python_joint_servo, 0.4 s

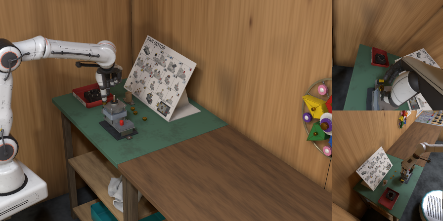R joints 8 5 103 20 65 -92, 602 52 156, 0 0 -100, 66 76 0, 36, tips 22 38 177, 33 95 178, 9 95 178, -14 57 94, -30 55 84. Torso joints 366. Camera -601 -1577 1217, 61 62 -49, 72 -69 2
arm.servo_j([0.132, 0.088, 1.793, 0.341, 1.142, -1.598])
arm.gripper.move(0.036)
arm.move_thumb(0.022, 0.038, 0.177)
arm.move_index(0.033, 0.095, 0.178)
arm.move_middle(0.009, 0.095, 0.178)
arm.move_ring(-0.014, 0.057, 0.094)
arm.move_little(-0.030, 0.055, 0.084)
torso.move(0.366)

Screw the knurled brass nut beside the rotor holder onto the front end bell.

arm.servo_j([0.078, 0.131, 1.676, 0.251, 1.035, -1.231])
arm.move_index(0.034, 0.096, 0.178)
arm.move_little(-0.030, 0.056, 0.084)
